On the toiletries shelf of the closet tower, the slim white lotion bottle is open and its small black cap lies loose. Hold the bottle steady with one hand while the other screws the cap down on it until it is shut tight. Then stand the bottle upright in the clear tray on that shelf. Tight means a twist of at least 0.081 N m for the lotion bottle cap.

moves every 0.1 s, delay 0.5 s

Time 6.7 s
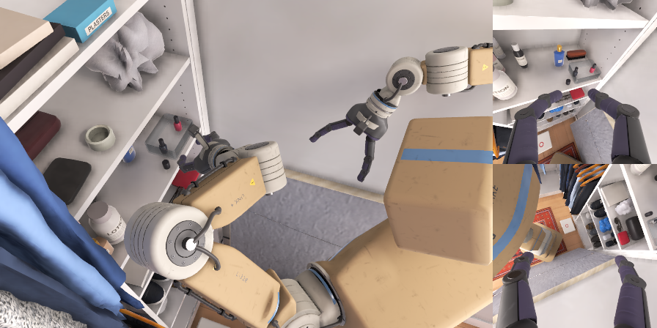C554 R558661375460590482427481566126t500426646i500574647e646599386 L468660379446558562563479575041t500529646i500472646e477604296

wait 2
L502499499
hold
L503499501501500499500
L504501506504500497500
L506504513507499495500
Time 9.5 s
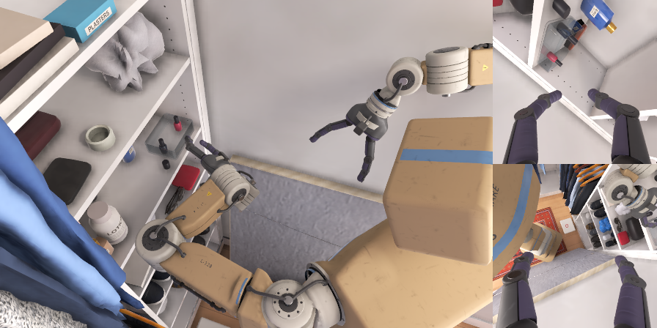C554 R558661375460590482428481566126t500426646i500574647e647599386 L463689405437509578437436457041t500529646i500471646e458673319

Le501503500
L501499498
hold
hold
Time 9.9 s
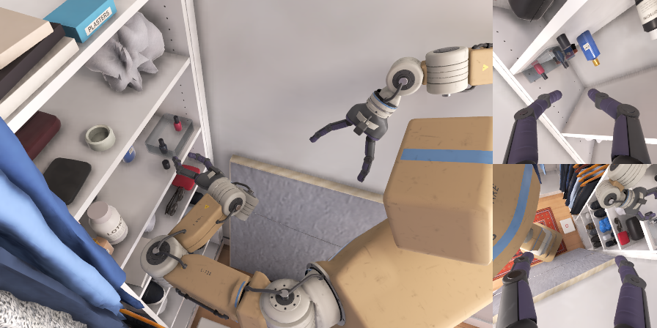C554 R558661375460590482427481566126t500426646i500574647e647599386 L455696397424505565439456434041t500529646i500471646e459683316

hold
L502499499501500499500
L502499498504499496500
L501500497508498491500
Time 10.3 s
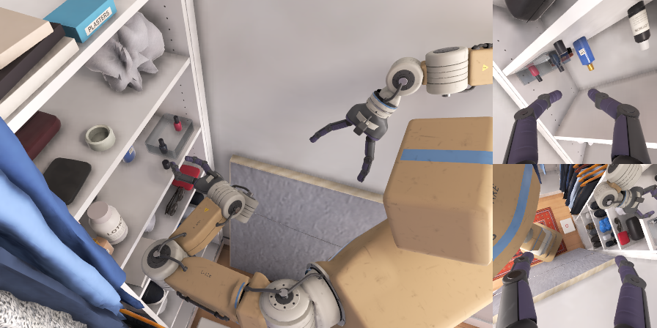C554 R558661375460590482427481566126t500426646i500574647e647599386 L455696396424505565440458432041t500529646i500471646e459684315

L501501496514496485500e499500497
L500501495519494479500e497499496
L500501494524493474500e497500493
L500500493529492470500e497502491
L500500493534490466500e497502491
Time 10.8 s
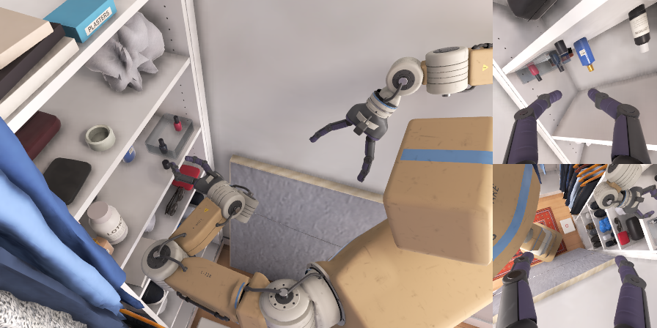C554 R558661375460590482427481566126t500426646i500574647e647599386 L455696395423506564439465429041t500529646i500471646e459684315

L500498493537488463500e496501490
L499496492540487462500e496500488
L498494491543485460500e496501487
L497492491545484458500e496500486
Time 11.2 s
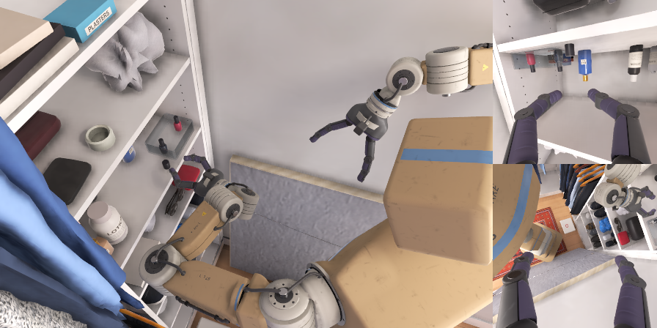C554 R558661375460590482427481566126t500426646i500574647e647599386 L454697393421514559442513419041t500529646i500471646e458685311

L496491491545483458500e496501486
L495488489546482459500e495500485
L494487488544482461500e496500486
L492486488543482462500e497500487
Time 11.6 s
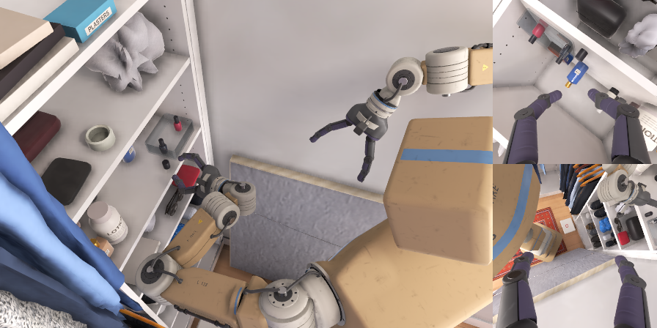C554 R558661375460590482427481566126t500426646i500574647e647599386 L453696390421527555484578439041t500529646i500471646e456686306

L492487487541483463500e497499487
L492488487538484467500e497499488
L491489486534484470500e498499489
L491490487530486474500e499499491
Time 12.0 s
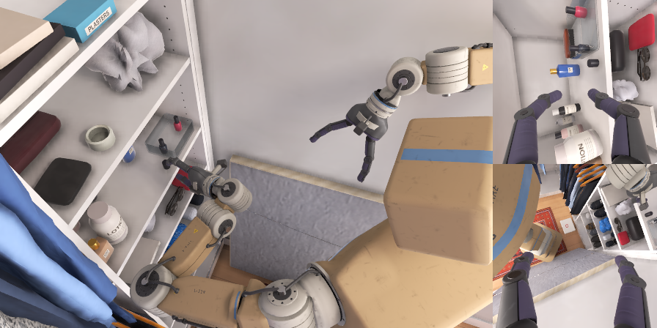C554 R558661375460590482427481566126t500426646i500574647e647599386 L451693386427538557546589501041t500529646i500471646e454686300

L492491488525488478500e499499493
L495494490519491483500e499499496
L496495493514493488500
L498497496508495493500
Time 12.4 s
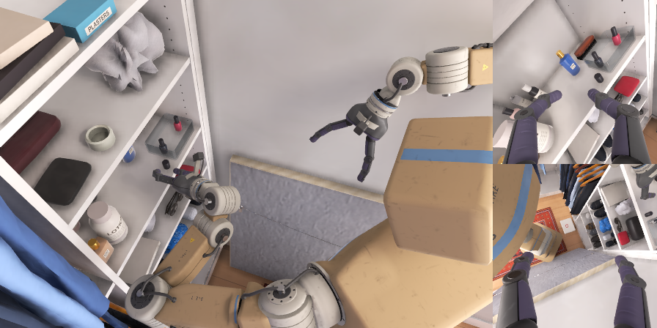C554 R558661375460590482427481566126t500426646i500574647e647599386 L447688382433541562574542552041t500529646i500471646e453686295

L500498498503498497500
hold
hold
hold
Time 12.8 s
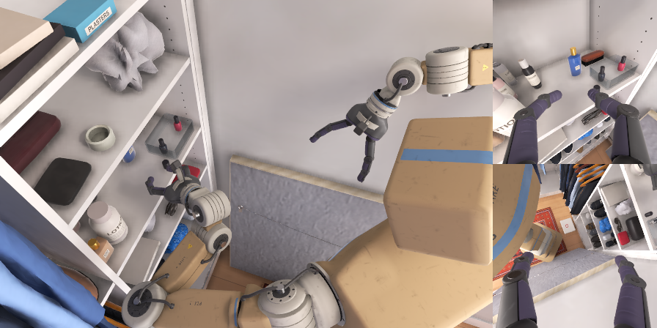C554 R558661375460590482427481566126t500426646i500574647e647599386 L444686378435540565572503569041t500529646i500471646e453685292

hold
hold
hold
hold
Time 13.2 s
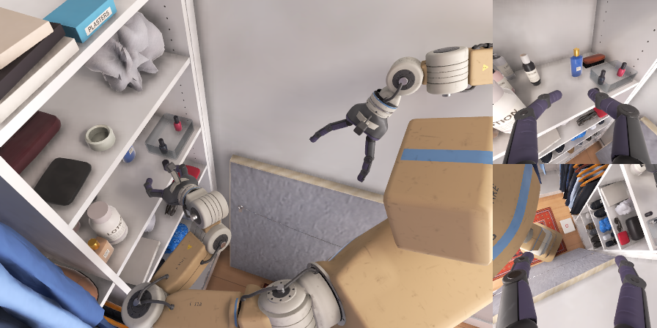C554 R558661375460590482427481566126t500426646i500574647e647599386 L443685377435540565571499571041t500529646i500471646e453686292

Le506514501
Le511526500
Le515532501
L502499499e517533503
Le520533505
Le523533507
Le526532509
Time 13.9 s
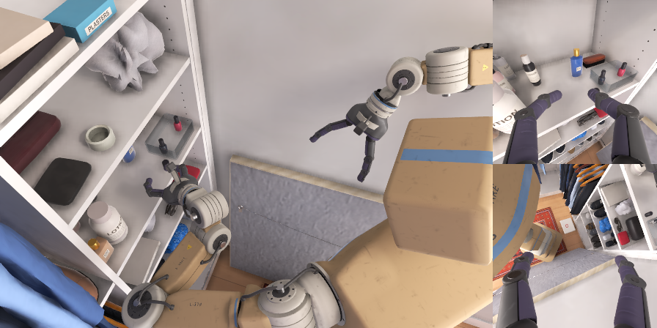C554 R558661375460590482427481566126t500426646i500574647e647599386 L443685377435540565571499571041t500529646i500471646e455690291

Le528531512
Le529528515
Le531525517
Le533522521
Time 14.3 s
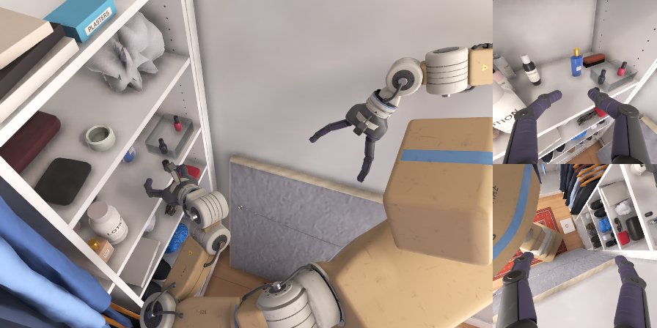C554 R558661375461590482427481566126t500426646i500574647e647599386 L443685377436540565571499571041t500529646i500471646e463704293

Le532517523
Le529512522
hold
hold
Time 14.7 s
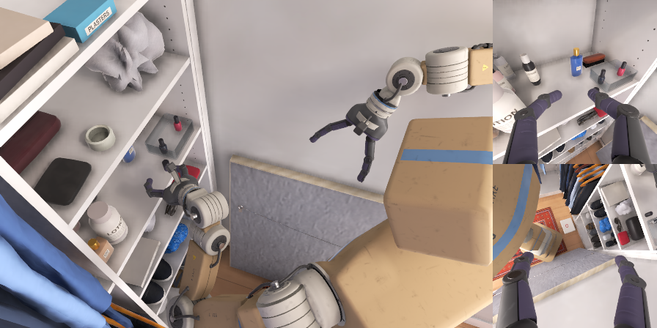C554 R558661375461590482427481566126t500426646i500574647e646599386 L443686377436540565571499571041t500529646i500471646e475716299

hold
L488497502502500502500t500495500i500505500
L475495506504501504500
L464494510505501505500i500505500
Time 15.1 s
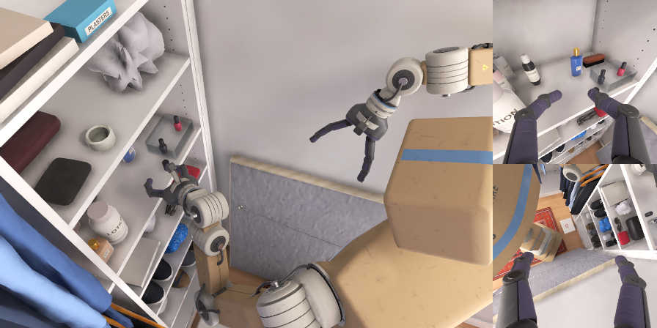C554 R558661375460590482427481566126t500426646i500574647e646599386 L444686377436540565571499571041t500529646i500471646e487721307

L458493511505501506500t500493498i500510498
L454492510506500507500t500499500i500501500
L454493508505499507500e505490525
L454494502504496505500e485489507
